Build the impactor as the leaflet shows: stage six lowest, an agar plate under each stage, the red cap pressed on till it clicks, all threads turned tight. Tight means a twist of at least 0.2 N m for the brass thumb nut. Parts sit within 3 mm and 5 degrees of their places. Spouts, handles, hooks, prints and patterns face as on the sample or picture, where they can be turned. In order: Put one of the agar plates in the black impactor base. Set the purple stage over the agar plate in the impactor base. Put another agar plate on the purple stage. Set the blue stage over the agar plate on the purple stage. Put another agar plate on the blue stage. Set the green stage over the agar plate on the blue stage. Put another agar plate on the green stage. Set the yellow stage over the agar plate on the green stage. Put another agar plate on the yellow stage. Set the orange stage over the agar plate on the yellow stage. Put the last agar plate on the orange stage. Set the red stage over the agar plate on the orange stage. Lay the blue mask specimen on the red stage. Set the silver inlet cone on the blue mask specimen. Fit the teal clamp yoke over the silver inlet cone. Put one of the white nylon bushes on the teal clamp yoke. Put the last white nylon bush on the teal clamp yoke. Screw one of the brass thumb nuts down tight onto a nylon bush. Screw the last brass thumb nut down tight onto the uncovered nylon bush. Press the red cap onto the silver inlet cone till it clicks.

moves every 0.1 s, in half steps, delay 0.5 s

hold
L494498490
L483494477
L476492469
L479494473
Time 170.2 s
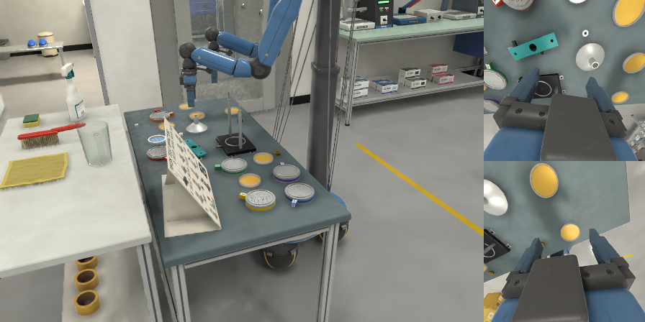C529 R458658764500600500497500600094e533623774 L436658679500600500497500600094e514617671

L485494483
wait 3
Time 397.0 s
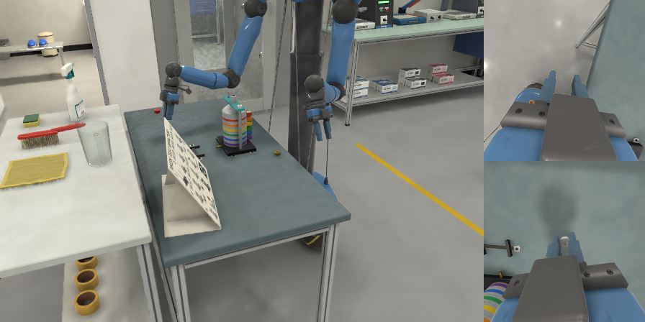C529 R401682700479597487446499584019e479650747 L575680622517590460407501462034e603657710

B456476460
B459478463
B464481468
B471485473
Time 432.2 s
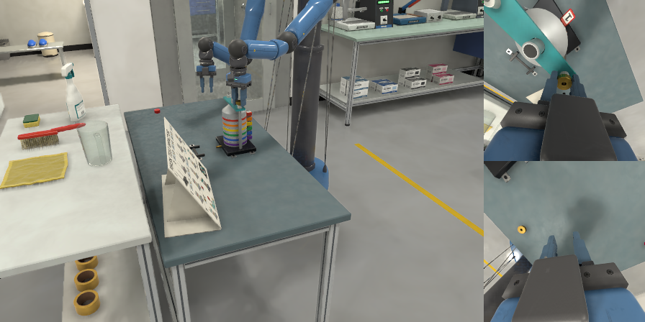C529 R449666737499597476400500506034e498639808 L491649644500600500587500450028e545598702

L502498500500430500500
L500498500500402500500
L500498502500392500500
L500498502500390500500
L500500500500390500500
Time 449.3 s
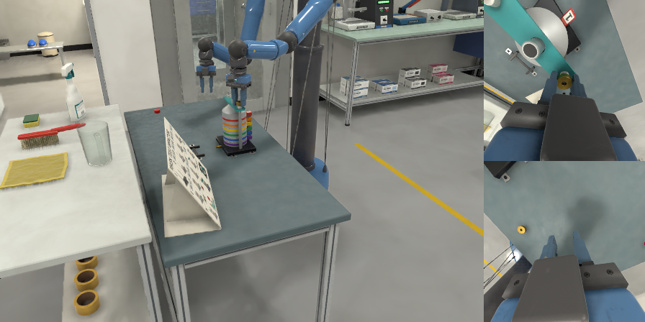C529 R449666737499597476400500506034e498639808 L491649644501600500587500451028e545598702

L500500500500402500500
L500500500500392500500
L500498502500390500500
L500498502500390500500
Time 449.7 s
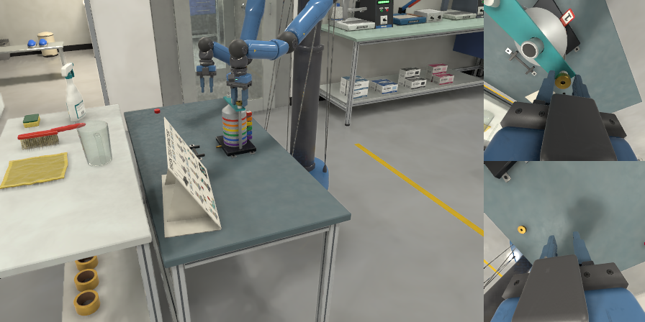C529 R449666737499597476400500506034e498639808 L491649644500600500588500453037e545598702

L500500502500416500500
L500500500500460500500
hold
hold
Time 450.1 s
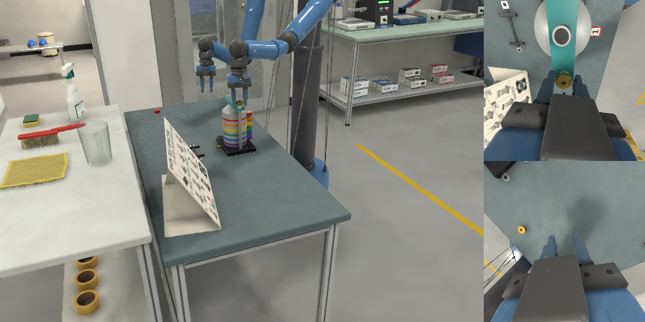C529 R449666737499597476400500506034e498639808 L491649644500600500597500524037e545598702

L500498500500500500463
hold
hold
hold
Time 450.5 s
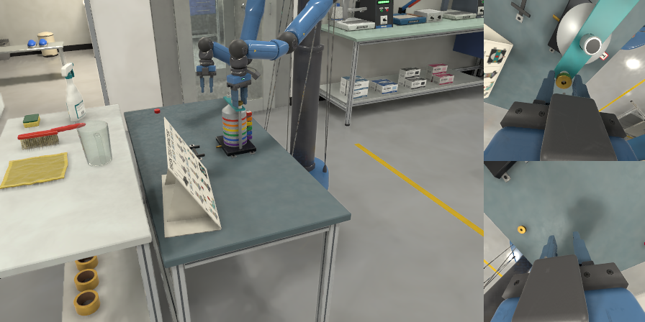C529 R449666737499597476400500506034e498639808 L491649644500600500574500567037e545598702

hold
L502500502
L502500502500518500500
L502500502500550500500
L502500502500554500500
L502500502500530500500
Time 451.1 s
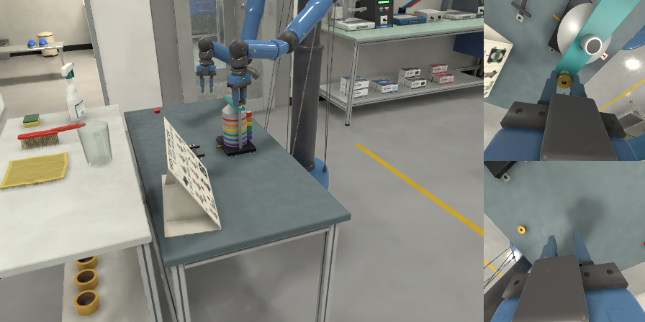C529 R449666737499597476400500506034e498639808 L491649644500600500574500567028e545598702

hold
hold
L502500502500504500516
hold
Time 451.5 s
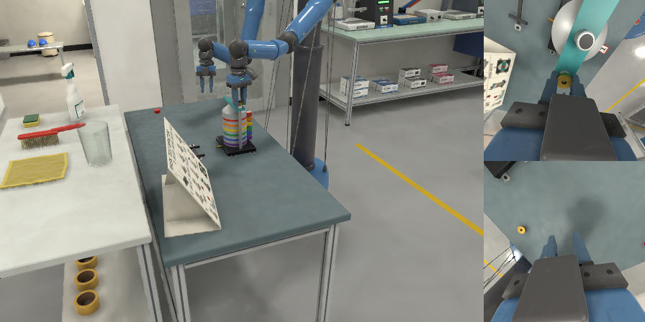C529 R449666737499597476400500506034e498639808 L491649644500600501587500549028e545598702

hold
hold
hold
hold
hold
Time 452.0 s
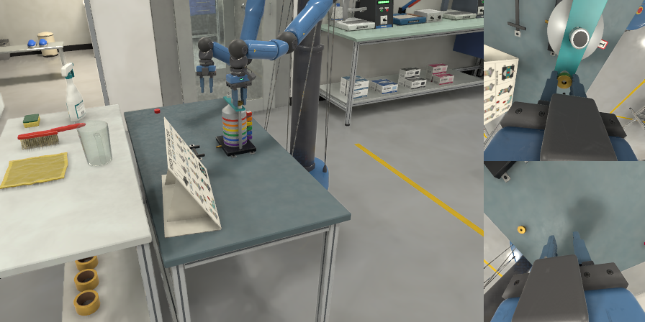C529 R449666737499597476400500506034e498639808 L491649644500600500590500544028e545598702

hold
L498500500
hold
hold
hold
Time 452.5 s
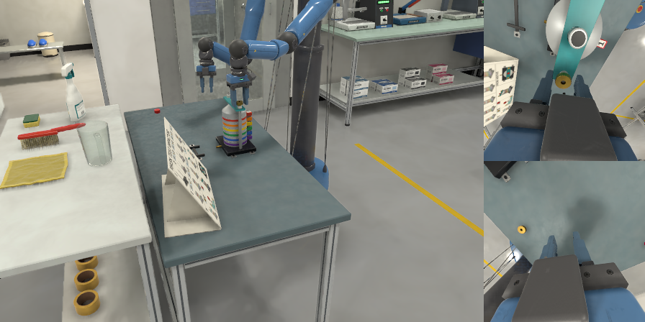C529 R449666737499597476400500506034e498639808 L491649644500600500591500542044e545598702

R524512497504490500518 L500476500
R550528491508482502500 L504456500
R572536488510476501500 L526458497
R583538488512470501500 L550474493
R591538485514468501500 L562494493
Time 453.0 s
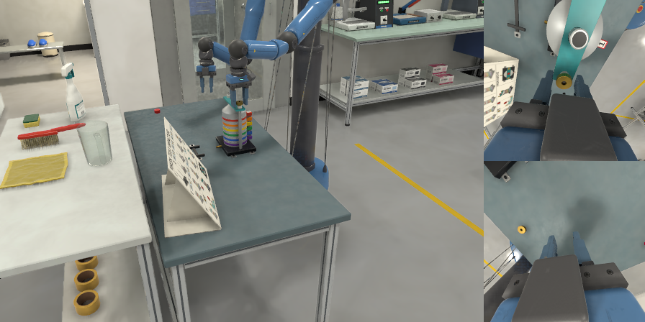C529 R449666737499597476400500506034e498639808 L491649644500600500591500542044e545598702

R591538485514468501500 L566512495500498500500
R587542486512468503500 L566530501
R581546488512470503500 L566542505
R570550488510472503500 L569554513
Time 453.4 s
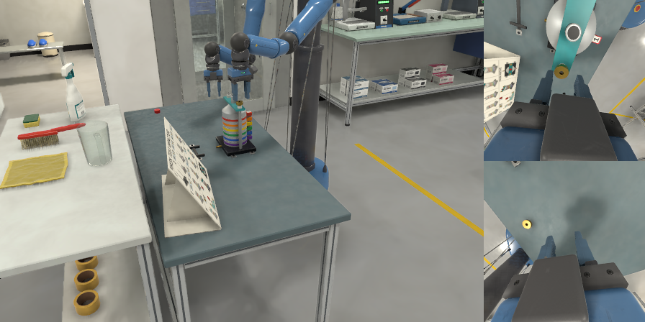C529 R460672735501598482400500491048e502640809 L494642644500600500591500542044e546598702

R554554491508474504500 L569562519
R534548496506482502500 L569566523
R514536499504490502500 L567564527500502498500
R504520500 L566564533
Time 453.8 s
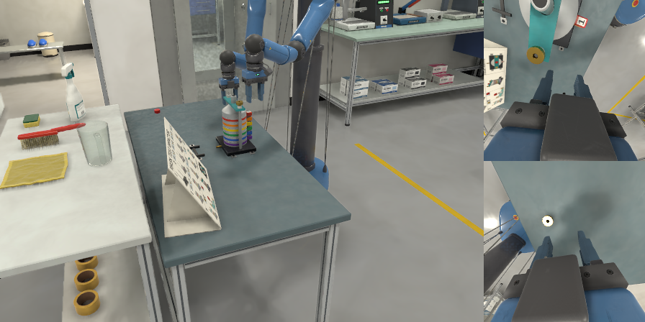C529 R482683732502600494407500464052e509641809 L511647643500600500590500543044e557611704

R500504500500498500500 L564564535
L562560533
L554552529
L541540522
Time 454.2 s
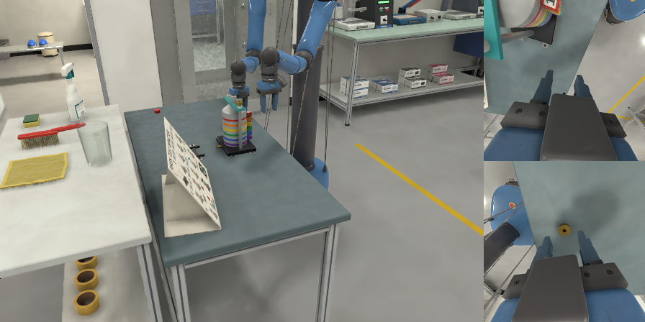C529 R490692731500600499412500452052e511641808 L524659647500600500590500543044e565621710

L527528515
L514514507
hold
hold
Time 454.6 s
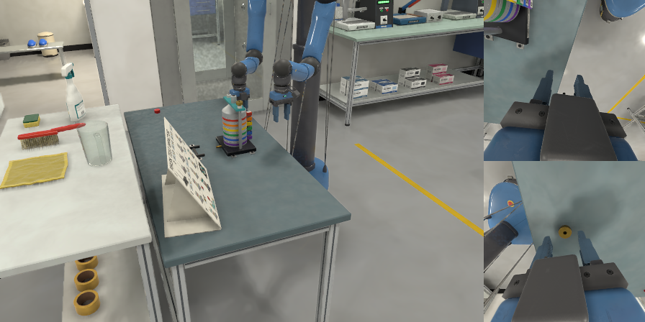C529 R491694731500600500413500450052e512641808 L538673654500600500591500542044e575632720

R498518500500500500493
R496534502
R498538502
R500534500
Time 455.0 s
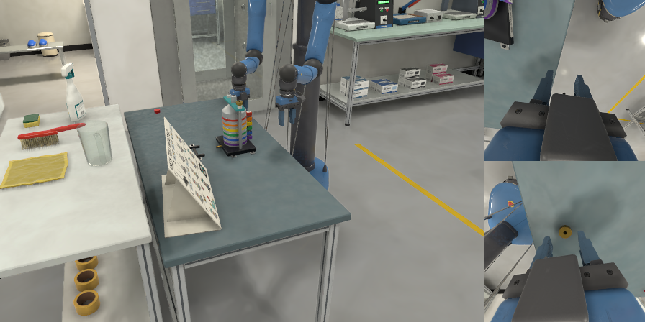C529 R491694731500600500413500450052e512641808 L543678657500600500591500542044e580636726

R500528500
R500522500500500500494
R500512502
hold
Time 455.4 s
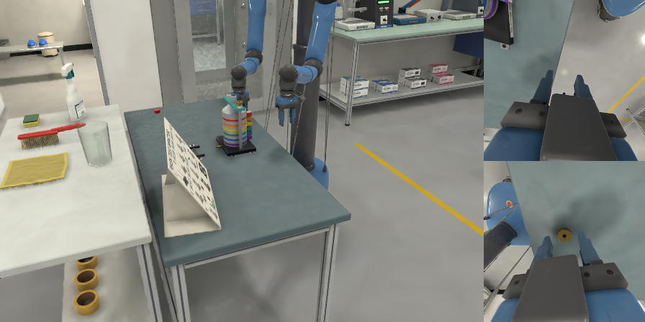C529 R490699731500600500413500450052e511641808 L543678657501600500591499542044e580636726

hold
R500498500500500500493
hold
R500500500498500500493
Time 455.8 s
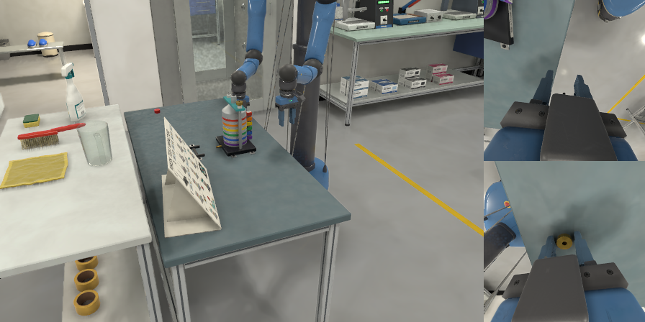C529 R490705731500600500413500450039e511641808 L543678657501600500591499542044e580636726

hold
R500500500500500500493
hold
hold
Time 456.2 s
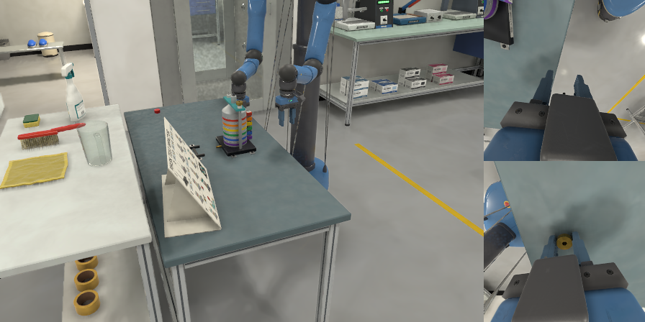C529 R490705731500600500413500450032e511641808 L543678657501600500591499542044e580636726

hold
R500476500500498500500
R496448494500494500500
R487432479500482500500
